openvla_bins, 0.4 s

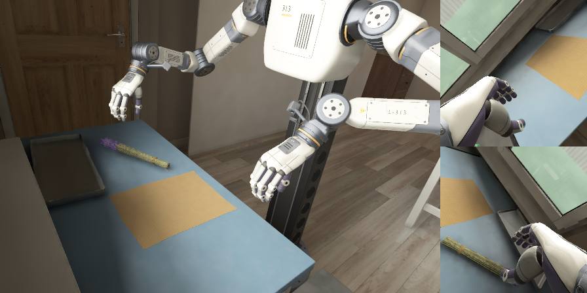R -309 -112 991, -12 88 45, -41 37 -83, 62, tips 14 8 125, 21 85 126, 4 86 125, -12 86 122, -26 84 111. L 117 100 678, -12 88 45, 91 -9 41, 48, tips 15 -16 124, 21 -78 125, 4 -78 125, -12 -79 122, -28 -81 109. Base. Camera 556, 11 -88 -45

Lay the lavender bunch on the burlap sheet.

126 144 137 128 128 128 165 128 128 128 128 128 128 128 128 128 128 128 128 128 128 128 126 145 137 128 128 128 127 128 128 128 128 128 128 128 128 128 128 128 128 128 128 128 128 128 128
